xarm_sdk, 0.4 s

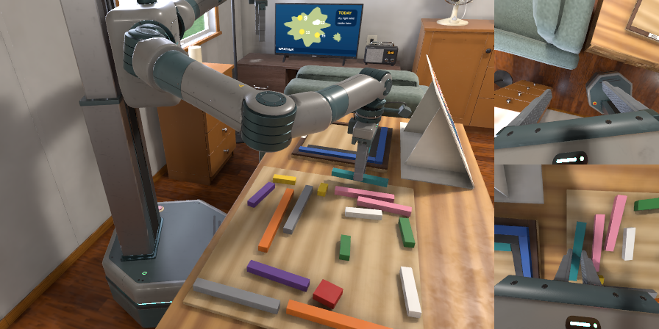R 634 -373 49, 0 -1 -100, -50 -86 1, 21. L 433 360 293, 0 0 -100, 0 -100 0, 128. Base. Camera 276 -1203 595, 5 86 -51, 100 -7 -3
right.set_servo_cartesian([634.5, -372.6, 48.5, 179.6, 0.0, -30.2])
right.set_gripper_position(140)
left.set_servo_cartesian([433.4, 359.5, 293.0, -179.9, 0.2, 0.1])
left.set_gripper_position(850)
base.move(0.0, 0.0, 0.0)

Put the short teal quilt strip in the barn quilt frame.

right.set_servo_cartesian([635.1, -312.5, 110.1, 179.8, 0.0, -29.0])
right.set_gripper_position(120)
left.set_servo_cartesian([432.9, 359.9, 293.2, -179.9, 0.1, 0.0])
base.move(0.1, 0.0, 0.0)
